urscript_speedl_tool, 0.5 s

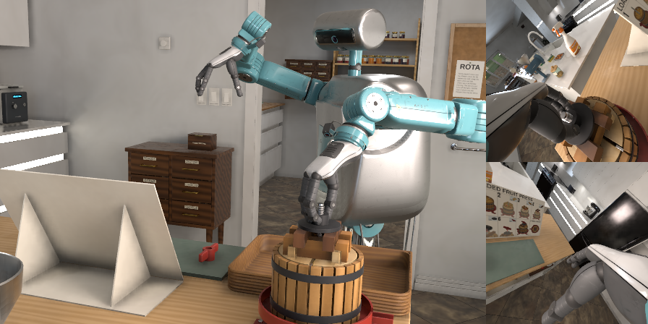R -66 83 1625, 0 100 0, -99 0 -13, 96, tips 15 -12 123, 21 106 124, 4 106 125. L 151 269 978, 0 100 -1, 71 0 70, 24, tips 16 -28 124, 24 -68 125, 6 -66 124. Base. Camera 506, 0 18 98, 100 -3 0

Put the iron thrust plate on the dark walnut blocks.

speedl(in_tool([0.000, 0.000, 0.000, 0.00, 0.00, 0.00]), a=5) # right
rq_move(0) # right
set_thumb([0.000, 0.000, 0.000]) # right
set_index([0.000, 0.000, 0.000]) # right
set_middle([0.000, 0.000, 0.000]) # right
speedl(in_tool([0.000, 0.000, 0.001, 0.00, 0.00, 0.00]), a=5) # left
rq_move(147) # left
set_thumb([-0.004, 0.058, 0.013]) # left
set_index([0.003, -0.038, 0.006]) # left
set_middle([0.000, -0.030, 0.006]) # left
set_base([0.000, 0.000, 0.000])
